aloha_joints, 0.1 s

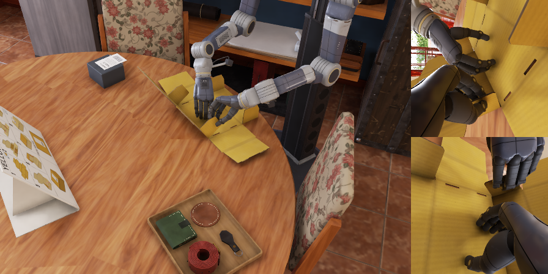R joints -4 20 -20 69 33 -61 -47, 485 14 18, 1 0 -100, 47 88 0, 56, tips 15 11 125, 21 83 126, 4 82 126, -13 84 122, -27 86 109. L joints 21 10 -16 83 47 -66 -116, 523 137 64, 61 0 -79, 0 100 0, 0, tips 17 -44 122, 22 -57 125, 4 -57 125, -12 -57 121, -28 -55 109. Torso joints 659. Base. Camera 1182 1053 1038, -41 -61 -68, -84 54 2
[0.362, 0.180, -0.283, 1.451, 0.827, -1.156, -2.033, 0.00, 0.017, -0.044, 0.122, 0.022, -0.057, 0.125, 0.004, -0.057, 0.125, -0.012, -0.057, 0.121, -0.028, -0.055, 0.109, -0.074, 0.353, -0.340, 1.212, 0.567, -1.058, -0.820, 0.58, 0.015, 0.011, 0.125, 0.021, 0.083, 0.126, 0.004, 0.082, 0.126, -0.013, 0.084, 0.122, -0.027, 0.086, 0.109, 0.659, 0.000, 0.000, 0.000]

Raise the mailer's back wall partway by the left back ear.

[0.361, 0.182, -0.283, 1.446, 0.828, -1.151, -2.036, 0.00, 0.016, -0.042, 0.122, 0.022, -0.059, 0.125, 0.004, -0.059, 0.125, -0.013, -0.060, 0.121, -0.029, -0.058, 0.109, -0.074, 0.352, -0.341, 1.183, 0.561, -1.050, -0.823, 0.43, 0.016, 0.014, 0.124, 0.020, 0.082, 0.126, 0.003, 0.079, 0.126, -0.012, 0.084, 0.122, -0.027, 0.086, 0.109, 0.659, 0.000, 0.000, 0.000]
